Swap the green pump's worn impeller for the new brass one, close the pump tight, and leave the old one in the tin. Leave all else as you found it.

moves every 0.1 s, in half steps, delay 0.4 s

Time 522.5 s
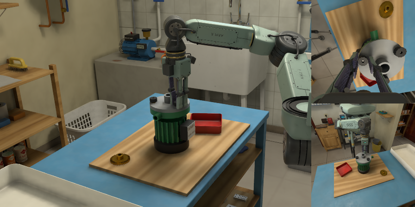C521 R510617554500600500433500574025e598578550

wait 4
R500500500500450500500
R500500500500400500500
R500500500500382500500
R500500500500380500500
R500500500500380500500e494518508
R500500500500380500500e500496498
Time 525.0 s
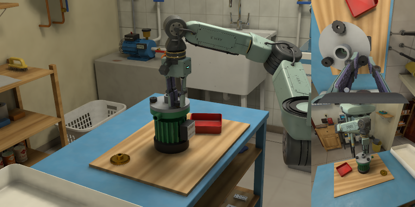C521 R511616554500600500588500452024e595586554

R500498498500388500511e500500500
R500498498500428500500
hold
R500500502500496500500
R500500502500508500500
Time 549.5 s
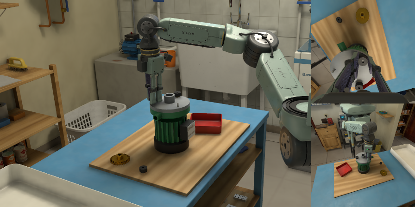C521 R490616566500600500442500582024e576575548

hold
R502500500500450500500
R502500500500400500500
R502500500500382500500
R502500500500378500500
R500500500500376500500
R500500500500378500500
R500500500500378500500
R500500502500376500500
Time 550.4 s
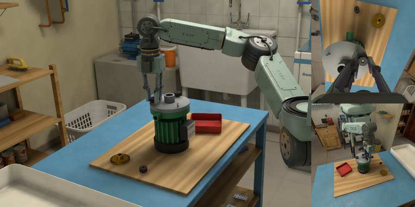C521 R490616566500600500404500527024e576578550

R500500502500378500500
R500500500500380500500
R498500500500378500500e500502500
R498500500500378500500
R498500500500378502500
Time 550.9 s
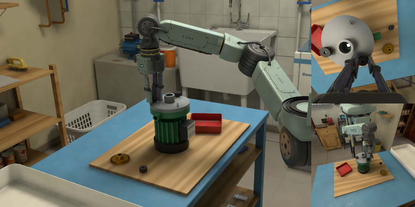C521 R490616566500600500426500432024e574585553

R498500500500380502500e502496500
R498500500500380500500
R498500500500380500500
R498500499500378500500e501496498
R498500499500376500500e503486495
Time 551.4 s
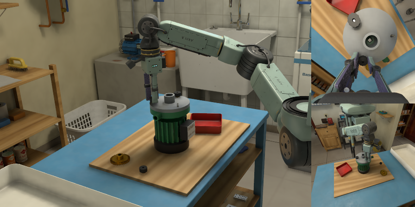C521 R490616566500600500539500408024e573587554

R498500499500376500500
R500500498498378500500e498498500
R500500498498378500500e502498500
R500500498500386500511
R500500498500428500500
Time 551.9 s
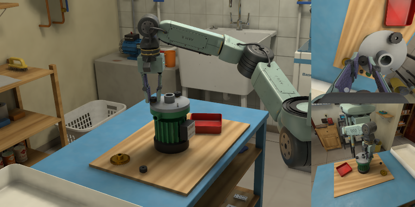C521 R490616567500600501600500494024e574586553

hold
R500500500500496500500
R500500500500508500500
R500500500500550500500
R500500500500594500500
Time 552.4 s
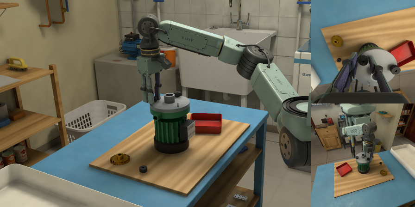C521 R490616566500600500568500573035e573587553

R500500500500616500500
R500500500500620500500
R500500500500622500500e508472490
R500500500500622500500
R502498500500624500500
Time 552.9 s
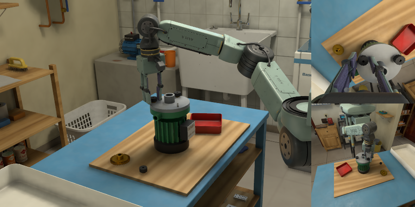C521 R490616566500600500593500536035e574586553

R500500500500620502500
R500500500500622502500
R500500500500622500500e501494496
R500500500500620500500
R500500500500620500500e500504502
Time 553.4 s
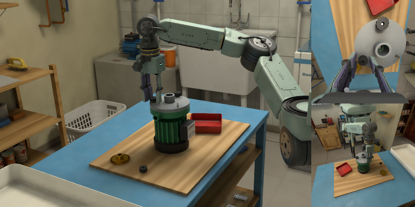C521 R490616566501600500573500432035e575579551

R500498500500620500500
R500500500500622502500e500504502
R500500500500620500500e500504502
R500500500500622500500e500500500
R500500500500620500500e500502500
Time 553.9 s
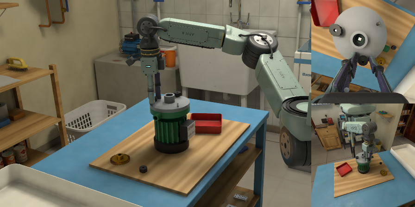C521 R490616566500600500470500405035e576576549

R500502500500620500500
R500500500500622500500e500502502
R500498500500622500500
R500500500500622500500e500504502
R500500502500614500485e499504502
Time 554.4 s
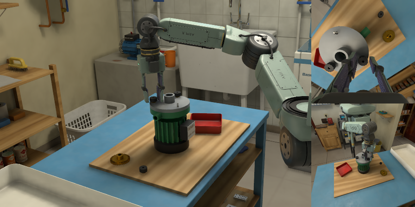C521 R490616566500600500401500485035e576577549

R500500500500570500500
R500500500500526500500
hold
hold
hold
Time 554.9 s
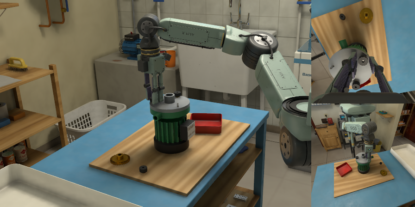C521 R490616566500600500433500574034e576577549

R500500500500492500495
R500500500500450500500
R500500500500406500500
R500500500500382500500
R500500500500380500500
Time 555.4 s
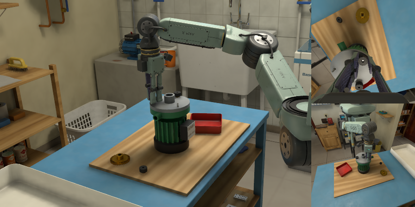C521 R490616567500600500442500581024e576576549

R500500500500378500500
R500500500500380500500
R500500500500380500500
R500500500500380500500
R500500500500378500500
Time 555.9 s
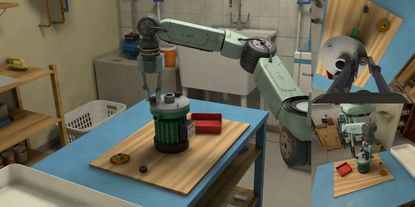C521 R490616566500600500401500515024e575581551

R500500500500380500500e500502500
R500500500500378500500
R500500500500378500500
R500500500500382500500e502498500
R500500500500378500500
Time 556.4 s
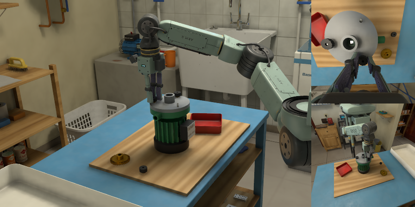C521 R490616566500600500452500412024e573586553

R500500500500378500500e498504500
R498500500500378500500e501496498
R498500500500380500500e503492497
R500500500500378500500
R498500500500378500500e498502500
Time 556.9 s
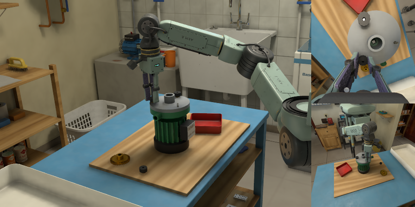C521 R490616566500600500558500419024e573586553

R498500500500378500500e501494498
R500500498500380500500
R500500498500386500511
R500500498500426500500
hold
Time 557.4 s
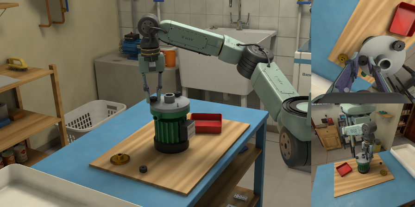C521 R490616566500600500599500517024e573586553

hold
hold
hold
R500500500498550499500
R500500500498598499500
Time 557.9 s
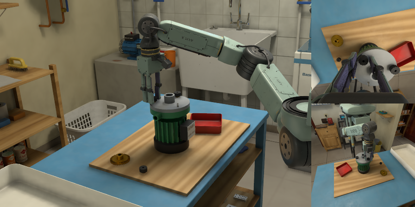C521 R490616566500600501568500573035e573588554

R500500502500618500500
R500500502502618500500
R500500500500622500500
R500498498500620500500e508472490
R500498500500624500500
R500500500500620500500
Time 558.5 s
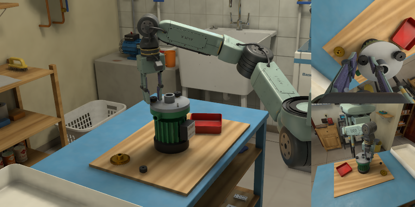C521 R490616566500600500597500525035e573586553

R500502500500620500500
R500500500500620500500
R500498500500620500500e501494496
R500498500500620500500
R500500500500622500500e500504502
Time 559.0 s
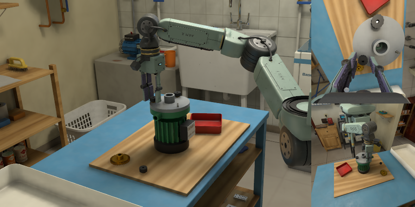C521 R490616566500600500564500423035e575579550

R500500502502624500500
R500502500500620500500e499504502
R500500500500620500500e499504502
R500500500500622500500e499502502
R500500500500622500500e500500500
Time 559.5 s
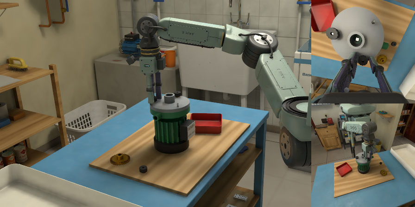C521 R490616566500600500459500409035e576576549

R500500500500622500500e500496498
R500500500500622500500e498500500
R500500500500622500500
R500500500500612500485e499506502
R500498500500572498500
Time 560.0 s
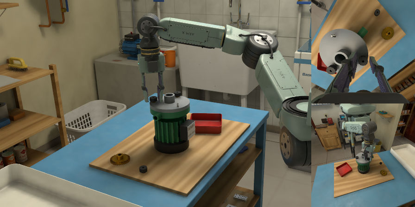C521 R490616566500600500400500496035e576577549

Re497512505
R500500500500504500500
hold
hold
R502500500500492500495
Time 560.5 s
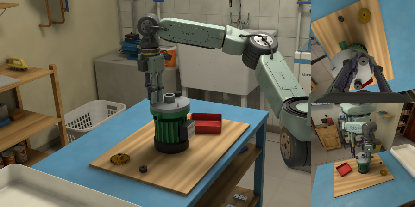C521 R490616566500600500441500581027e576577549

R502500500500452500500
R502500500500408500500
R502500500500388500500
R500500500500384500500
R500500500500380500500
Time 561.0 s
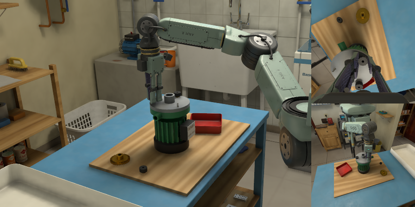C521 R490616566500600500442500581024e575577549

R500500500500382500500
R500500500500384500500
R500500500500384500500
R500500502500384500500
R500500502500382500500e500502502
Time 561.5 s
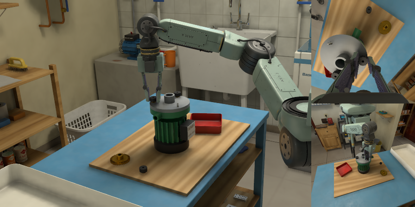C521 R490616566500600500400500497024e574582552

R500500500500384500500
R500500500498382500500e500502500
R498500500498382500500e501494498
R498500500500384500500
R498500500500382500500
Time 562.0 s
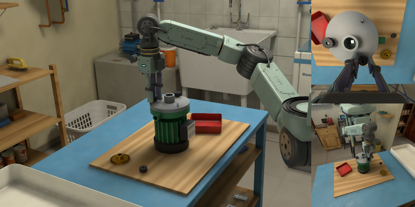C521 R490616566500600500455500411024e573586553

R498500500498382500500e501498498
R498500500498384500500
R498500500498384500500
R498500499498382500500e500500500
R500500498500384500500e505488497
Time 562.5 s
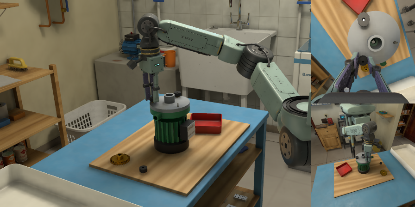C521 R490616566501600500557500418024e573587553

R500500498500382500500
R500500498498386500500
R500500498498384500500e501494498
R500500498500392500500
R500494498500432500500
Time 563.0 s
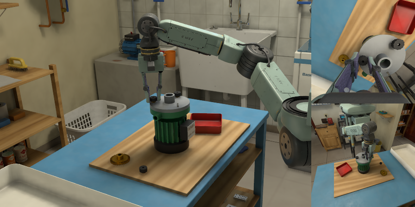C521 R490616567500600500600500501024e573586553

R500490498
hold
R500496500500500500500
hold
hold
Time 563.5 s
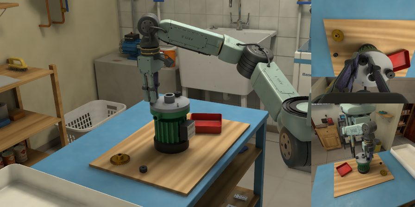C521 R490616567500600500552500585024e573586553

R502478501500504500500
R506458509500512500500
R517460533500540500500
R530476560500572500500
R541492580500596500500
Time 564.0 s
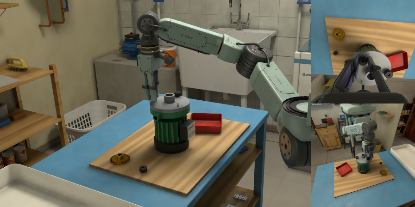C521 R490614567500600500548500588024e573586553

R547498587502606500500
R550502592502612500500
R547506589502614500500
R543514580502616500500
R536526569502614500500
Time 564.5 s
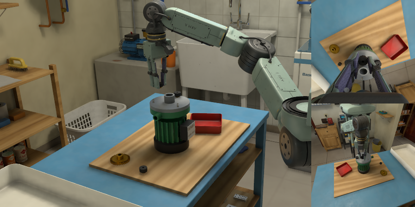C521 R497607580500600499589500546024e574581551

R528544555502614500500
R522562540500614500500
R512578524500612500500e528520512
R505590511500610500500e532524512
R503606503502590500500
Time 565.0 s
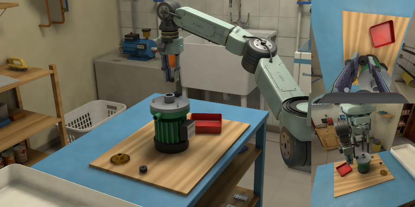C521 R508611602500600500583500445024e576581551

R502616501500562500500
R500614500500534500500
R500606498
R500582498
R500554500
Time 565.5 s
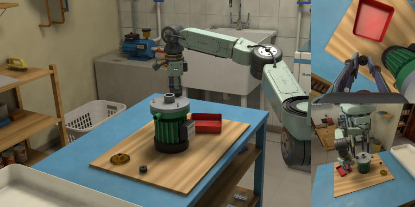C521 R511635606501600500506500400024e583588555

R500536500
R500524500
R500512500
hold
R500502500
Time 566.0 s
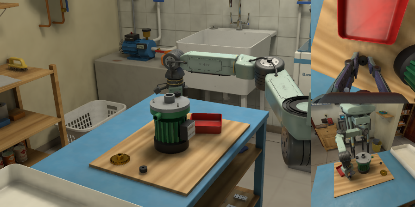C521 R511657606501600500496500400024e587599558

hold
R500502500500500500511
hold
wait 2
R500494500
R500478500
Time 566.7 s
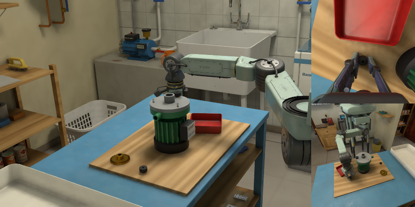C521 R511660606500600500496500400025e587600559

R500454500
R500424500
R500402500500502500500
R498392500500514500500
R498390500500532500503
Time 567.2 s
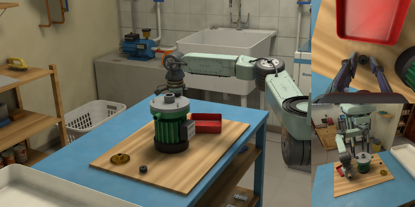C521 R511657606500600500496500400035e587599558

R500404498500564500500
R502416500500594500500
R500428494500608500500
R498434486500612500500
R500444477500612500500
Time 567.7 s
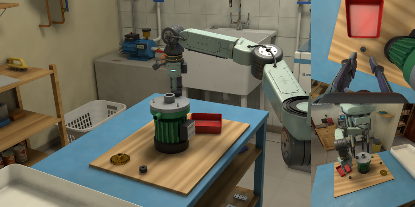C521 R511630606500600500479500402037e583588555

R500452469500612500500
R500466459500610498500e514472484
R499472449500610500500e524478490
R501482440500608500500e535484491
R502490434498606500500e537500501
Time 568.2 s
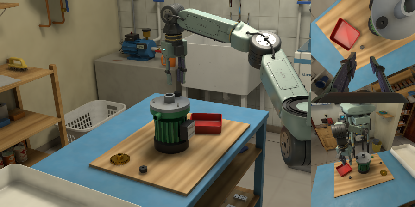C521 R511612603500600500406500465038e579577550

R502498434498600500500e534516510
R501500438498590500500e528522513
R500500452498568500500e514520513
R500500469500544498500e506512507
R500502484498524499500e502504501
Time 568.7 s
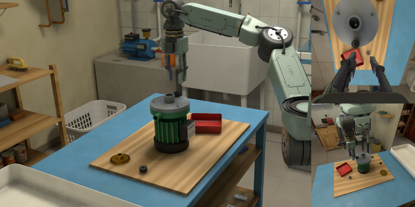C521 R511607587500600500420500559038e587572547

hold
hold
R500514500500500500497
R500528500
R500534502
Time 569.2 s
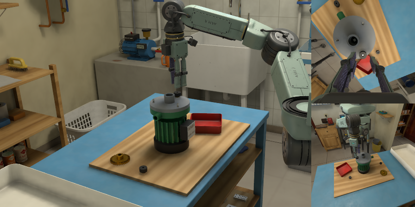C521 R511607578500600500453500589038e591575549

R500534502
R500530500
R500524500500500502465
R500514500
R500506500500500500500
